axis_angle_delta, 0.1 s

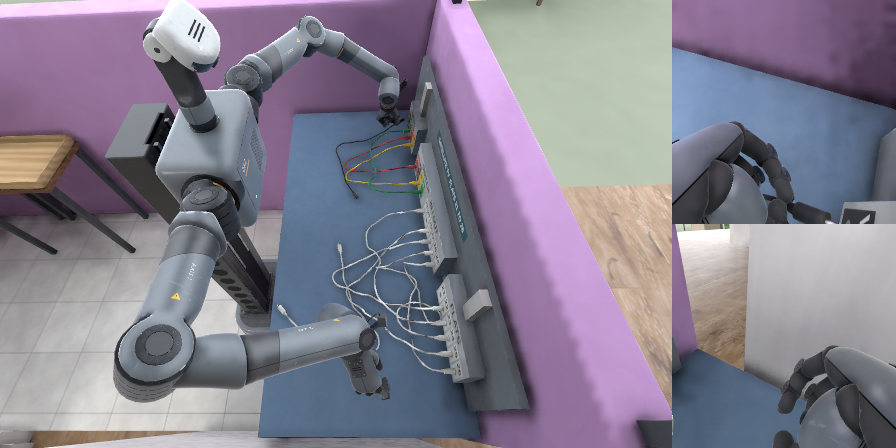R 444 -482 142, 40 11 -91, 9 -99 -8, 6, tips 17 31 108, 25 62 109, 6 44 75, -13 40 66. L 597 507 78, 57 -7 -82, 60 -64 48, 0, tips 13 -40 107, 24 -49 110, 6 -45 63, -14 -43 57. Base. Camera 364 -569 984, -3 53 -85, 100 -1 -4

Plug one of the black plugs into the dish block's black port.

right position: 0.0 0.0 0.0; gripper: 0.6; thumb: 0.0 0.0 0.0; index: 0.0 0.0 0.0; middle: 0.0 -0.1 -0.1; ring: 0.0 0.0 0.0
left position: 0.1 0.0 -0.6; rotation: -0.34 -0.91 -0.22 2.1; gripper: 0.0; thumb: 0.5 -0.6 -0.3; index: 0.0 0.8 -0.6; middle: 0.0 0.0 0.0; ring: 0.0 0.0 0.0
base: 0.0 0.0 0.0
